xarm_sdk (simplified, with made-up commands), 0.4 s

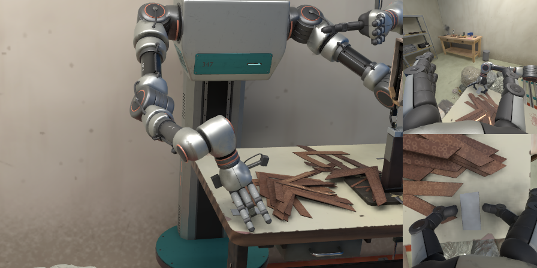R 713 -96 3, 4 42 -91, 100 -1 4, 42, tips 0 -31 128, 23 102 129, 0 29 130, -23 104 128. L 617 170 453, 53 -84 -7, -84 -52 -12, 126, tips 0 76 145, 23 -74 147, 0 -74 147, -23 -74 147. Camera 2204 -585 772, -92 22 -34, 21 98 5
right.set_servo_cartesian([713.2, -95.7, 2.6, 177.5, -24.8, 90.7])
right.set_gripper_position(286)
right.move_thumb(0.0, -30.7, 128.1)
right.move_index(23.0, 102.4, 129.0)
right.move_middle(0.0, 29.4, 130.4)
right.move_ring(-23.0, 103.5, 128.3)
left.set_servo_cartesian([617.3, 170.4, 452.7, -118.9, -81.8, -119.2])
left.set_gripper_position(850)
left.move_thumb(0.0, 75.8, 144.9)
left.move_index(23.0, -74.1, 146.5)
left.move_middle(0.0, -74.1, 146.5)
left.move_ring(-23.0, -74.1, 146.5)

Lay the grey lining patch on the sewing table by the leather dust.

right.set_servo_cartesian([713.1, -95.9, -1.7, 178.5, -24.9, 90.4])
right.set_gripper_position(217)
right.move_thumb(0.0, -25.8, 129.1)
right.move_index(23.0, 101.7, 129.6)
right.move_middle(0.0, 23.4, 130.4)
right.move_ring(-23.0, 102.0, 129.3)
left.set_servo_cartesian([618.9, 170.4, 452.1, -119.3, -81.8, -118.8])
